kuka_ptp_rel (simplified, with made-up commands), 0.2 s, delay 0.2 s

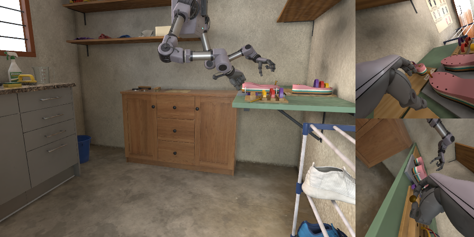R joints -19 33 114 75 -53 -93, 388 -277 912, 51 11 -85, 11 98 19, 0, tips 15 37 108, 22 55 110, 5 44 67, -12 41 60, -27 38 55. L joints 8 2 106 39 -66 -30, 551 160 1007, 25 -32 -92, -78 49 -38, 74, tips 15 -2 125, 25 -91 126, 5 -91 125, -11 -40 66, -27 -38 59. Torso joints 588. Base. Camera 446 -1718 1049, -29 93 -22, 95 30 0

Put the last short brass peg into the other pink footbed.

R: PTP_REL {A1 4.47, A2 -3.27, A3 0.37, A4 -3.35, A5 -6.11, A6 9.78}
L: PTP_REL {A1 0.02, A2 0.05, A3 0.00, A4 0.03, A5 0.00, A6 0.01}
L: GRIP(74.2)
